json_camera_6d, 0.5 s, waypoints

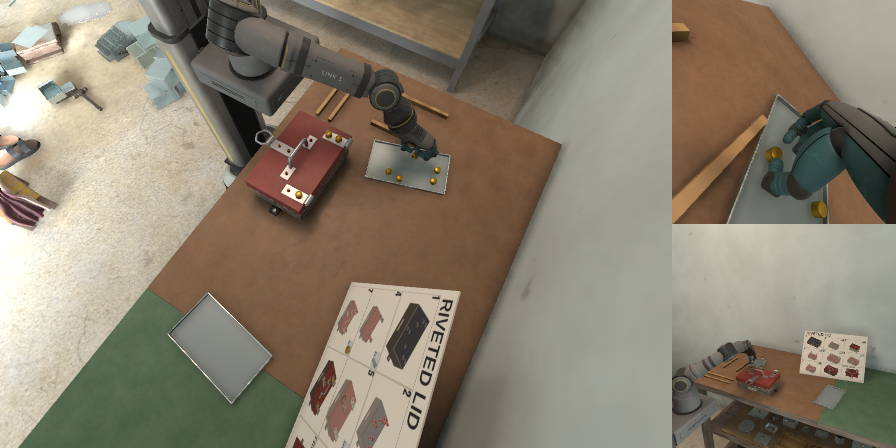R 205 -176 800, 3 36 93, 90 40 -18, 12, tips 14 22 91, 14 57 91, 6 36 63. Base. Camera 702, -1 -35 -94
{"arm": {"position": [0.205, -0.176, 0.800], "rotation": [0.438, -0.845, 0.308, 0.898, 0.400, -0.181], "gripper": 0.012, "thumb": [0.014, 0.022, 0.091], "index": [0.014, 0.057, 0.091], "middle": [0.006, 0.036, 0.063]}, "base": [0.000, 0.000, 0.000]}

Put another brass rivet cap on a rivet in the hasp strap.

{"arm": {"position": [0.206, -0.172, 0.811], "rotation": [0.438, -0.846, 0.303, 0.898, 0.400, -0.181], "gripper": 0.005, "thumb": [0.014, 0.027, 0.091], "index": [0.014, 0.051, 0.091], "middle": [0.006, 0.036, 0.063]}, "base": [0.000, 0.000, 0.000]}
